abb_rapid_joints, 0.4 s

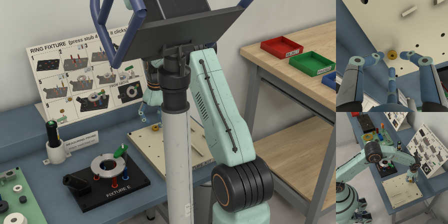R joints 10 38 83 2 51 -134, 552 -100 46, 0 0 -100, -55 83 0, 42, tips 0 -29 147, 25 15 147, -25 14 147. Torso joints 276. Base. Camera -555 562 978, 69 -45 -57, -53 -85 2
MoveAbsJ [9.9,37.9,83.3,1.6,51.1,-134.5], vmax, fine, tool0;
g_MoveTo 42.0;
Set_thumb [0.0,-28.7,146.8];
Set_index [25.2,14.6,146.8];
Set_middle [-25.4,14.5,146.6];
Set_torso [275.9];
Set_base [0.0,0.0,0.0];

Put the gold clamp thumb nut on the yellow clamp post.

MoveAbsJ [9.7,38.9,83.7,1.6,49.7,-134.3], vmax, fine, tool0;
g_MoveTo 42.1;
Set_thumb [0.0,-28.2,146.6];
Set_index [25.3,14.6,146.9];
Set_middle [-26.0,15.0,146.6];
Set_base [0.0,-0.1,0.0];
